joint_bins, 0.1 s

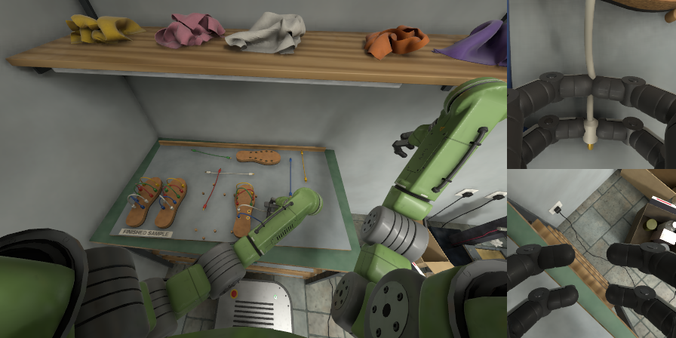R joints 31 10 76 55 104 159 -150, 517 -491 318, 30 -30 -90, -70 -71 0, 22, tips 19 -19 131, 18 19 130, -18 19 131, -18 -19 131. L joints -51 -6 60 46 104 136 -7, 423 -56 21, 23 37 -90, 97 -6 22, 0, tips 18 5 130, 18 -5 131, -18 -10 129, -18 10 128. Torso joints 704. Base. Camera 108 3 725, 62 4 -78, 6 -100 0

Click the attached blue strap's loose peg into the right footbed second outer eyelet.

128 128 127 128 128 128 128 44 128 128 128 128 128 128 128 128 128 128 128 128 131 140 125 114 125 135 124 0 128 128 128 128 128 128 128 128 128 128 128 128 128 128 128 128
